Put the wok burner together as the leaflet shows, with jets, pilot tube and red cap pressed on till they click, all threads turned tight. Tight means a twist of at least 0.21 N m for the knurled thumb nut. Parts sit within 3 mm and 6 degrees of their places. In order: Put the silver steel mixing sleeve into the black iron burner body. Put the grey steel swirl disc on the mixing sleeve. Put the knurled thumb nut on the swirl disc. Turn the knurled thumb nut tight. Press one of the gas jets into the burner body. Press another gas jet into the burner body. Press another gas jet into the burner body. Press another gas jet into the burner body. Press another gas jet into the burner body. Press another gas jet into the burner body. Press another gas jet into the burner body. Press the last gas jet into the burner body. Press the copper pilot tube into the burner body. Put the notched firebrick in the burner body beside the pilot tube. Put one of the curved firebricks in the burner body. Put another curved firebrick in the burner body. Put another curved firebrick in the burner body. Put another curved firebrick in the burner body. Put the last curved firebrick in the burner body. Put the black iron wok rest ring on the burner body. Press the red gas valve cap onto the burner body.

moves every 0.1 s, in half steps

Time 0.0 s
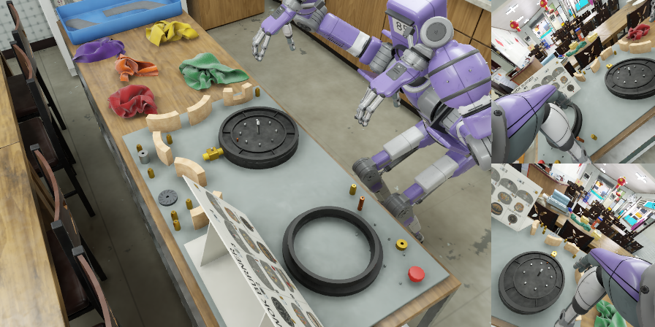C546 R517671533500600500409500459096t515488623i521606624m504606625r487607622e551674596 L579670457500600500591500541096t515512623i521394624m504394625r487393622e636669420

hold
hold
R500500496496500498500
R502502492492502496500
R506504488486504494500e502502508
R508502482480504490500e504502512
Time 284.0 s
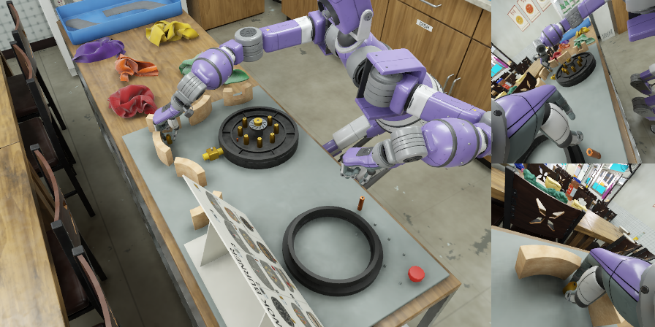C546 R426732505500600500400500504004t515534624i515561625m506544564r490542557e496683565 L568712434499600500582501443014t515474624i515432625m506457574r490460566e652681442

L542520462
Rr500501499 L526520476
L514518488
L504514494
L500510498
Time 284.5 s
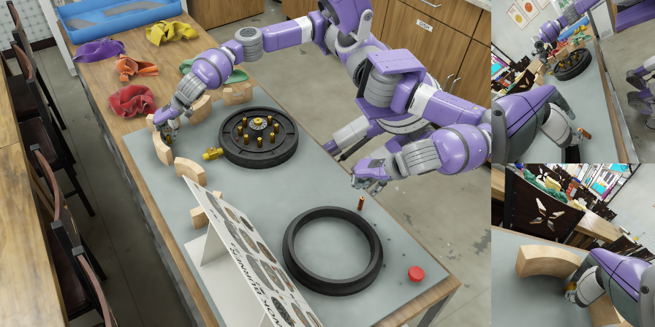C546 R426732505500600500400500504004t515534624i515561625m506545563r490543555e496683565 L574716430500600500582500442014t515474624i515432625m506457574r490460566e655682446

hold
L500502500
hold
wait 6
R500480500
R500456500
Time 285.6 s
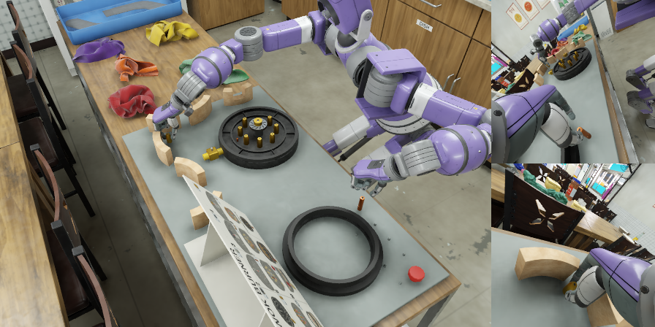C546 R425729504500600500400500504004t515534624i515561625m506545563r490543555e496682565 L573717429500600500582500442014t515474624i515432625m506457574r490460566e655682446

R502428500
R508412500500498500500t502515496i502486496
R536426506500488500500t503517494i503484494e490458544
R568454513500478500500t503521492i503480492e483472582
R588478519500470498500t503523491i504477491e485486592
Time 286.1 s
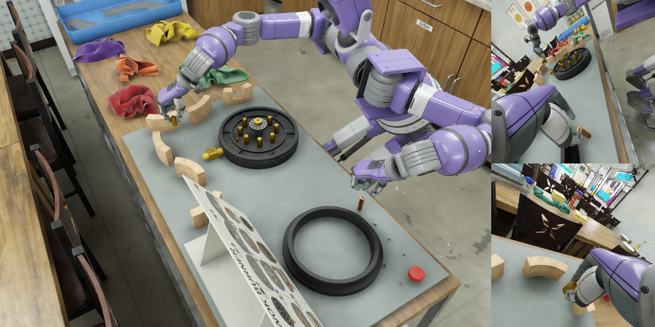C546 R435712506499600500400499493003t515534624i515561625m506545563r490543555e494673574 L573717430500600500582500442014t515474624i515432625m506457574r490460566e655682446

R602490519500464498500t503526489i505475489
R610498521500462498500t503527488i505473488
R608504521500462498500
R606502519500462498500e505500568
R610502519502460498500
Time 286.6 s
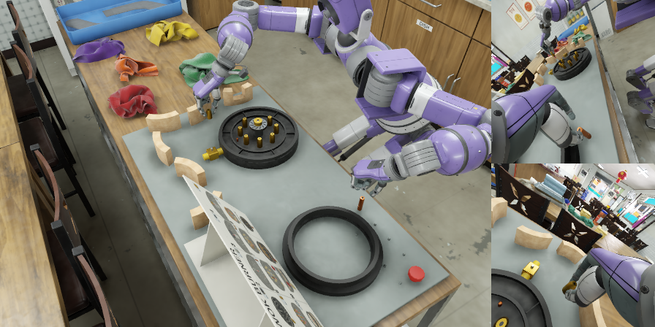C546 R464711512499600500409499458003t515535624i516561625m506545563r490543555e493673596 L573717430500600500582500442014t515474624i515432625m506457574r490460566e655682446

R608502519502460498500
R608502519500462496500
R610504519500462496500
R608506519500462498500e510498534
R592516517500466498500
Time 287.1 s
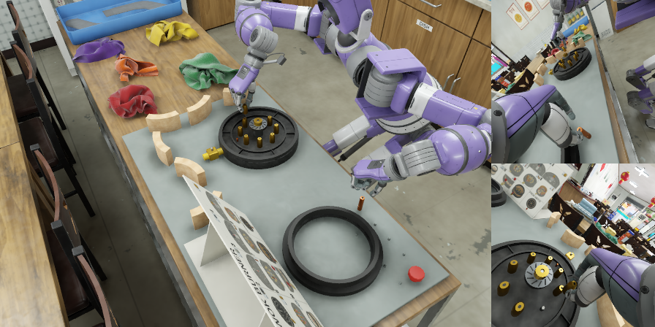C546 R493712518499600500429499429003t515535624i517561625m506545563r490543555e495674608 L573717430500600500582500442014t515474624i515432625m506457574r490460566e655682446

R568528513502476498500
R542532506500486498500t504525489i504474488
R516528502500494498500t503517494i502481493
R504522500t502511497i501487496
R500514500
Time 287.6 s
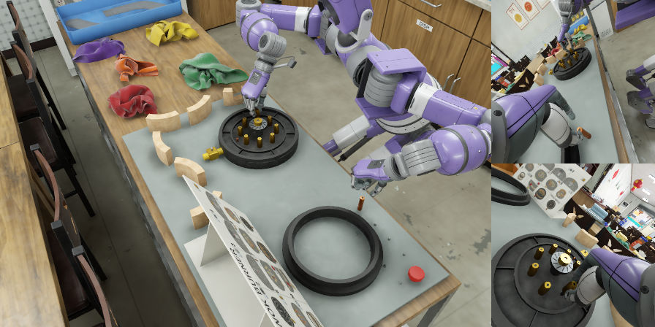C546 R501719519500600500436500423004t516534624i515561625m506545563r490543555e496678611 L573717430500600500582500442014t515474624i515432625m506457574r490460566e655682446

R500508500
Rt502513496i502488496
hold
hold
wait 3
R500500500
